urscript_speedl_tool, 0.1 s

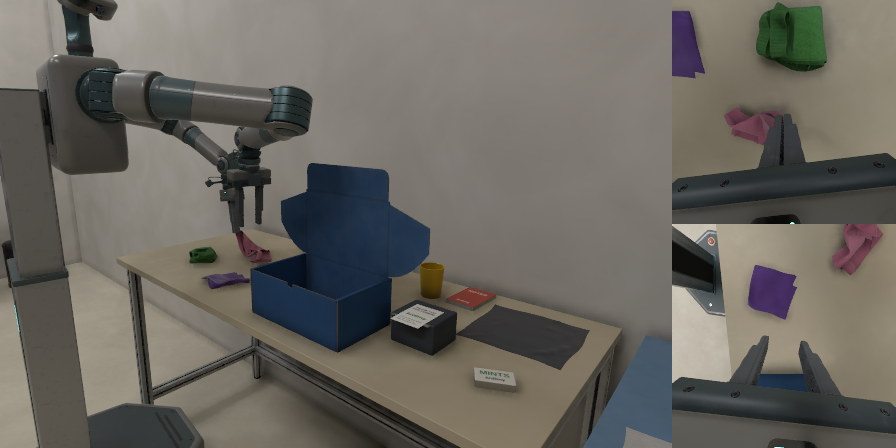R -273 311 1374, -5 100 6, 78 0 62, 51. L -398 425 1724, 10 99 -13, -61 17 77, 2. Base. Camera 528, 0 23 97, 100 0 0

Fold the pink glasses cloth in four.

speedl(in_tool([0.003, 0.000, 0.000, 0.00, 0.00, 0.00]), a=5) # right
rq_move(154) # right
speedl(in_tool([0.021, 0.140, 0.082, 0.20, -0.03, 0.01]), a=5) # left
rq_move(252) # left
set_base([0.000, 0.000, 0.00])
